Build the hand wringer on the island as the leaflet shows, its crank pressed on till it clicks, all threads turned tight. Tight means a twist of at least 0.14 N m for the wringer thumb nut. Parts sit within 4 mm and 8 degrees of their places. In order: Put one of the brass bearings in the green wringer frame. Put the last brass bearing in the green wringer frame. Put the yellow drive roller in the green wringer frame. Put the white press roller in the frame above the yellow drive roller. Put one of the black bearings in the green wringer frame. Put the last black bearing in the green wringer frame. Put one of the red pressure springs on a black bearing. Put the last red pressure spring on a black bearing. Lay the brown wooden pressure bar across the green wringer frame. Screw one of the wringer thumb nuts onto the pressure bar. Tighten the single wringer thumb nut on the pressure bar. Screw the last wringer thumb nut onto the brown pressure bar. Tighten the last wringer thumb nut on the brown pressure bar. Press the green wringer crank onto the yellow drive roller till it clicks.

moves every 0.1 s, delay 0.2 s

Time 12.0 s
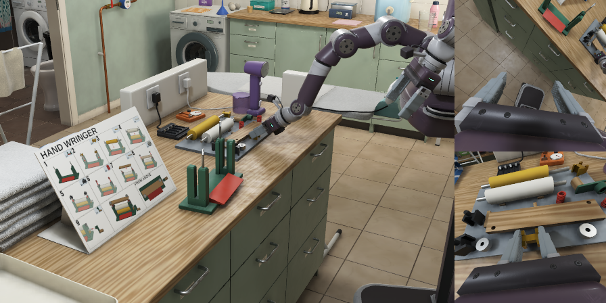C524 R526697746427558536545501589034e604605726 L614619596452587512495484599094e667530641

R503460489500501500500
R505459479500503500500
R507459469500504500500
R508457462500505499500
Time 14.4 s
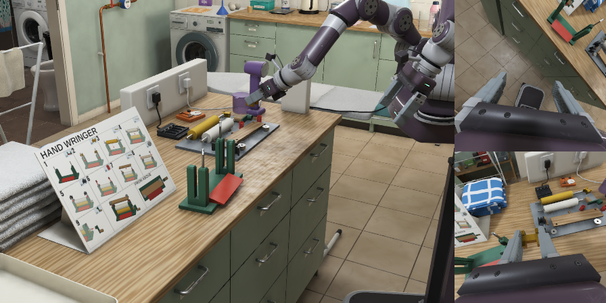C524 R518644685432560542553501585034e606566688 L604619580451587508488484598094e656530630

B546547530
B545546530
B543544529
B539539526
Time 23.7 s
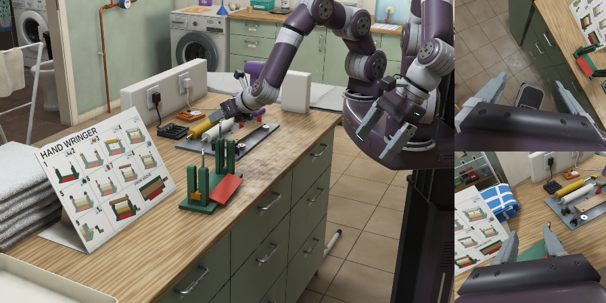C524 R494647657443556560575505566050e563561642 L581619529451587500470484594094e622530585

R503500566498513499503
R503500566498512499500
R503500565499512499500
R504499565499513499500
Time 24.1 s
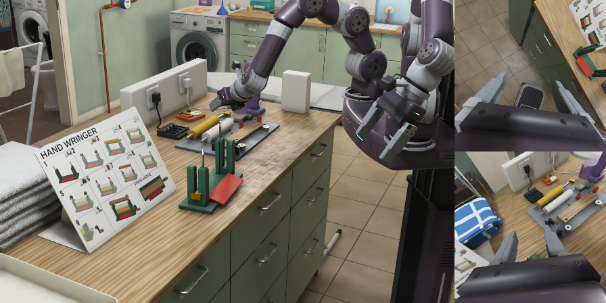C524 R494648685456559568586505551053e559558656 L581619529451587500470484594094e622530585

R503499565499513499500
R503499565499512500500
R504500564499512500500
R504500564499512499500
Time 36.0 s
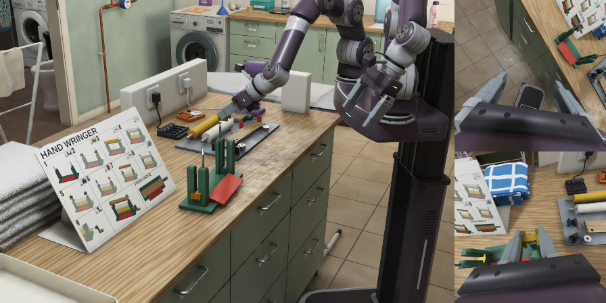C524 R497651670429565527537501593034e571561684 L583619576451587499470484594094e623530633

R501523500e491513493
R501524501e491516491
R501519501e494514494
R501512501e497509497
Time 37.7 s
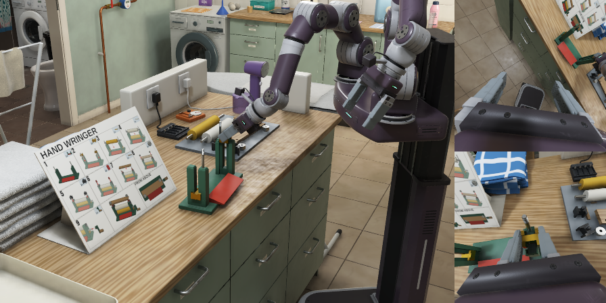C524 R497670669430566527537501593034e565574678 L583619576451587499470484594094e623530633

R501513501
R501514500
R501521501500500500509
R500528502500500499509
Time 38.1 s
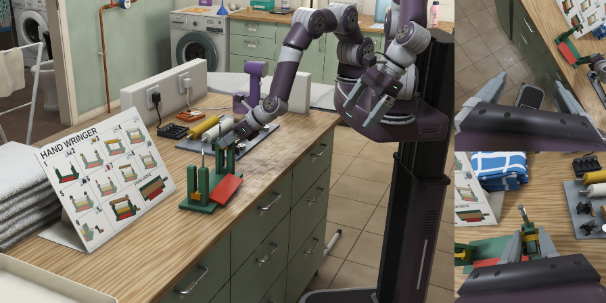C524 R497676669430566526536502593035e564578677 L583619576451587499470484594094e623530633

R500530502
R500529501500499500500
R500523501
R500516501
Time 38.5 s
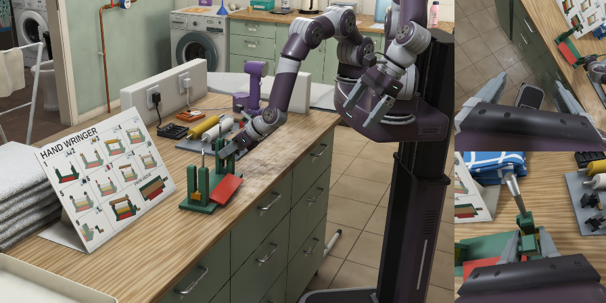C524 R497686668430567527537501593036e562587675 L583619576451587499470484594094e623530633

R501509501
hold
hold
hold
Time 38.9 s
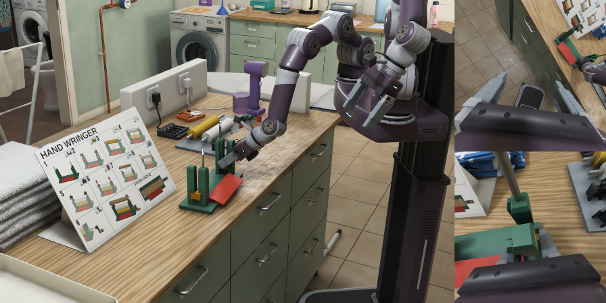C524 R497693668430566527537501593036e561594674 L583619576451587499470484594094e623530633

R500499501500500501515
hold
R500499501
R500499501499499500500
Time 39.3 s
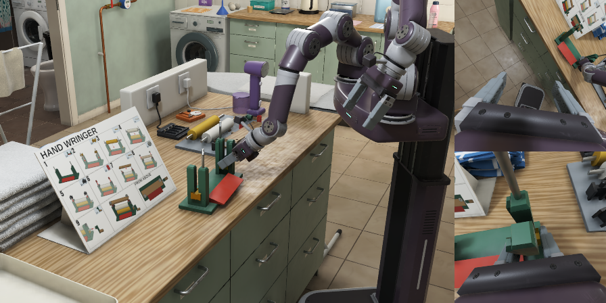C524 R497694669430566527537501593051e561594674 L583619576451587499470484594094e623530633

hold
hold
R502498501
R505495499
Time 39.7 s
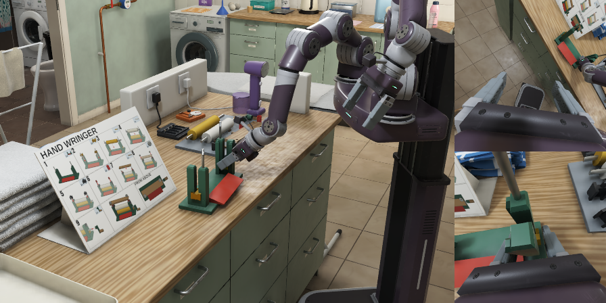C524 R497694668430566526536502593051e561594674 L583619576451587499470484594094e623530633

R509491498
R517484495
R523475492
R524467493502497498500
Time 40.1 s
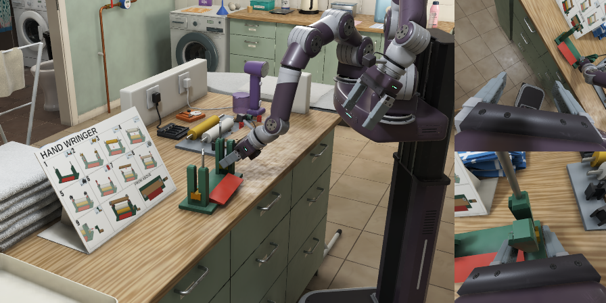C524 R500691668430566526536502593051e562592674 L583619576451587499470484594094e623530633

R521460496503492496500
R512454501504485494500
R504451508506480492500
R497458517507477491500
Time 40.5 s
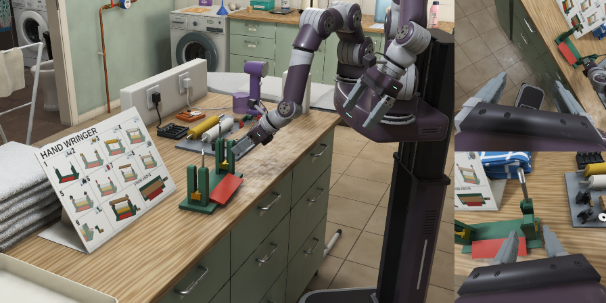C524 R509676664430568521527498596051e570578674 L583619576451587500470484594094e623530633

R493469525507476490500
R489485536508476490500
R487500545508477491500
R487510551508478491500e485499538
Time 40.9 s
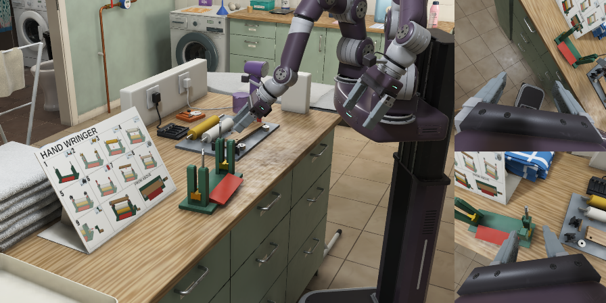C524 R507660672435576505492487599051e573558689 L583619576451587500470484594094e623530633

R486514554508480491500e482503537
R486515555509481492500e485510536 Le500500501
R486515556509482492500
R486515556509484492500
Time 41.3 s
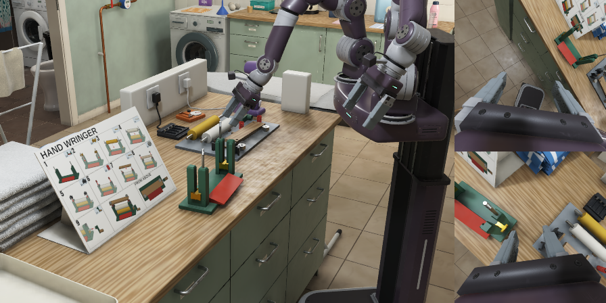C524 R501665694446584495458478588051e568557706 L583619576451587499470484594094e623530633

R487515557509486492500
R486515556508487492500
R485515556508488492500
R485515556509490492500e480521526 Le500499500
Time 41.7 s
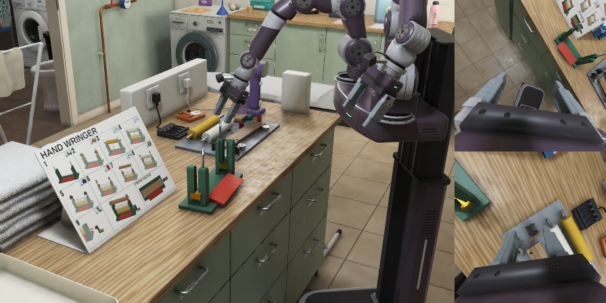C524 R495671719458591495436475572051e564565721 L583619576451587499470484594094e623530633

R485515556509491492500
R484514556508492492500
R485514555508492492500
R486512551508493493500
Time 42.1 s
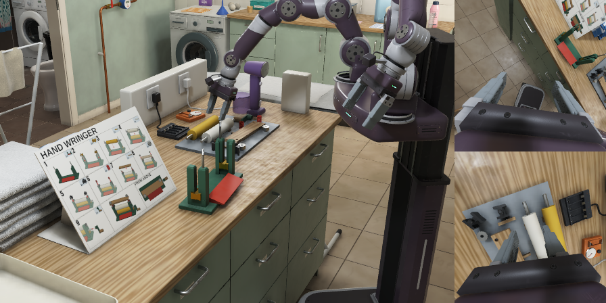C524 R488678743471596500422477558051e556574732 L583619576451587499470484594094e623530632

R487511544507495493500
R490507531505497495500
R494504518503498498500
R497501507
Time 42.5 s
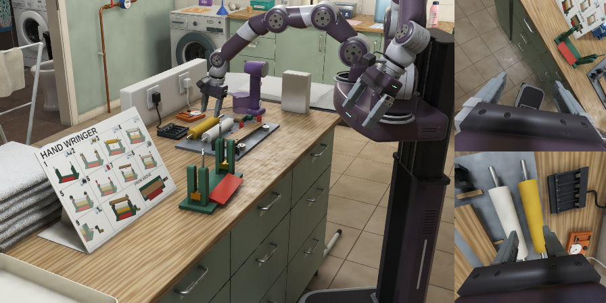C524 R483684765483598507415482549051e548587743 L583619577451587499470484594094e623530632

hold
hold
hold
R500499499500500500500
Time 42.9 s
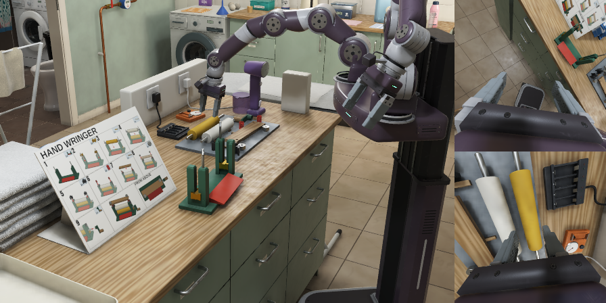C524 R482685768484598509414482547051e546590745 L583619577451587499470484594094e623530633

hold
hold
hold
hold
R501499499
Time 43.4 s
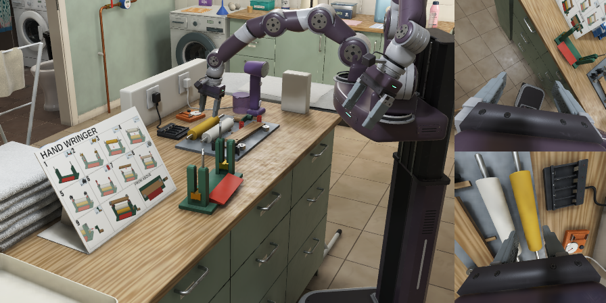C524 R481685768484598509414482547051e546591745 L583619577451587499470484594094e623530632

R501498498
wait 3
R500503500
R499508500500499500500
R498516499
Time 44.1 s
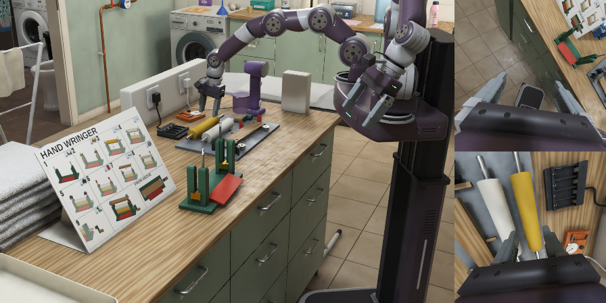C524 R481685767484598509414482547051e546590745 L583619577451587499470484594094e623530632

R497522500500499501500
R496525501
R496524502
R498519501
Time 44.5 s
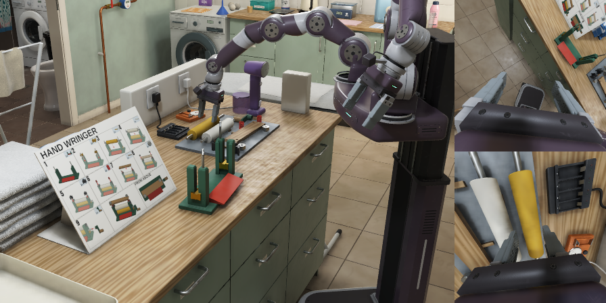C524 R480692767484598508413482546051e544596745 L583619577451587499470484594094e623530632

R499512501
R500505500
R501501500
hold
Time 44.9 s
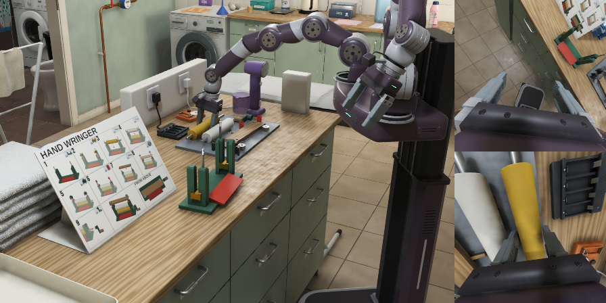C524 R478700768484598508413482546051e542604746 L583619577451587499470484594094e623530632

R501499500500500500460
R500499500500500500460
R500499500500500500460
R501499500500500500490
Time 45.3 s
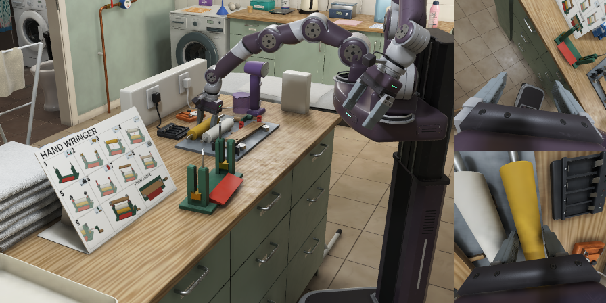C524 R479701768483598508413481546045e542605746 L583619577451587499470484594094e623530632

R501499500500500500490
R501499500500500500490
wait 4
R501494500
R501486500
R500473500500500501500
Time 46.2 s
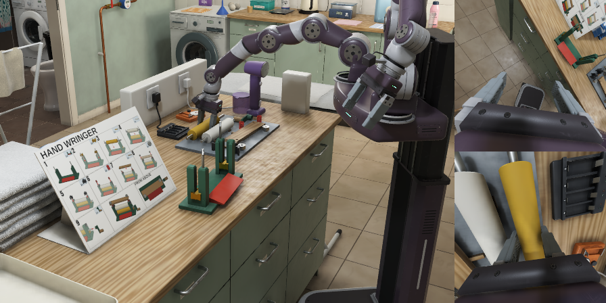C524 R478701768484598508413482546043e542605746 L583619577451587499470484594094e623530632

R501463498
R504458491500499500500
R505458482500498500500
R508463468500496500500
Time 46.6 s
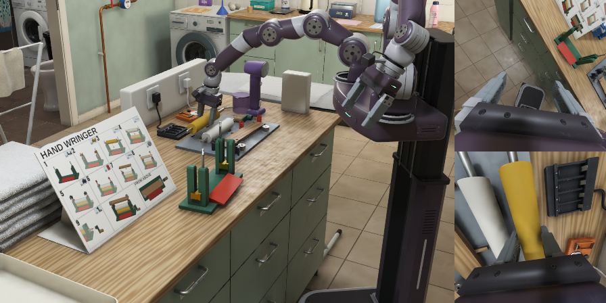C524 R478692768483598508413481546043e544597745 L583619577451587499470484594094e623530633

R511467455500494500500
R514469447500493500500
R515469444499493500500
R515469444499493499500
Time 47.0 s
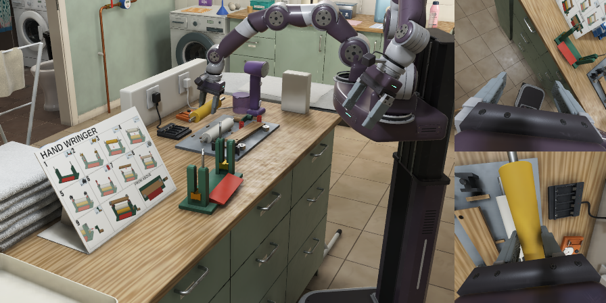C524 R481677756482598508411481541043e548582738 L583619577451587499470484594094e623530633

R515469444499492499500
R515469444499492500500
R515470444499493500500
R514470443499493500500
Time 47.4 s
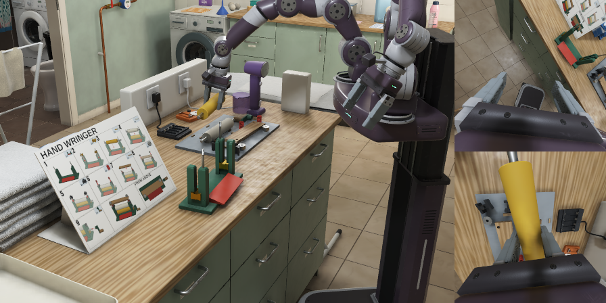C524 R487665732482598506407481531043e555569725 L583619577451587499470484594094e623530633

R514472442499492500500
R515476441499492500500
R516481441499493500500
R515485443499493500500
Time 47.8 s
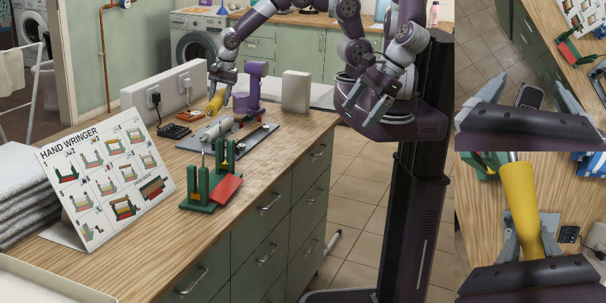C524 R493653707481598503404481520043e562560714 L583619576451587499470484594094e623530633

R514487448500493500500
R510490462499495500500
R507494477499497500500
R504496490
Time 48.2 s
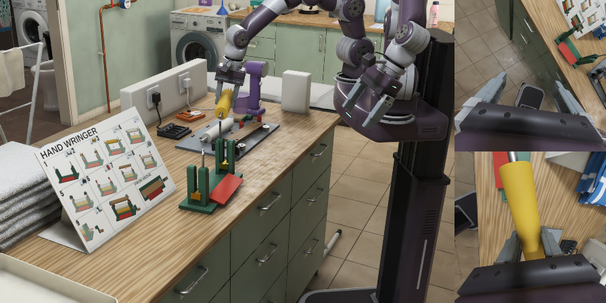C524 R499647683481598502402481510043e567557704 L583619576451587499470484594094e623530633

R502496497
hold
hold
hold
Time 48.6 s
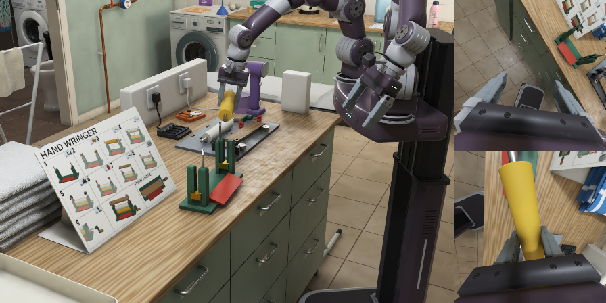C524 R501646677481598501402481507043e568557702 L583619576451587499470484594094e623530632

hold
hold
R501497502
hold
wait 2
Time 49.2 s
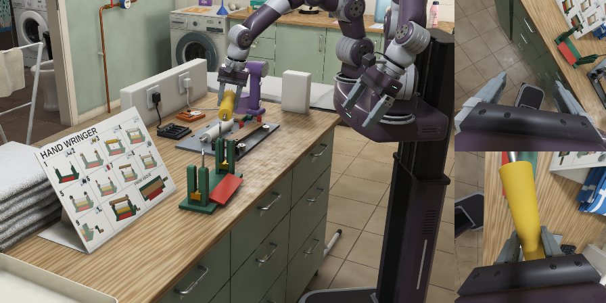C524 R501646677481598501402481507043e567557702 L583619576451587499470484594094e623530632

B501502498
B505510494
R501498500 B510521487
B515531480
B520540474
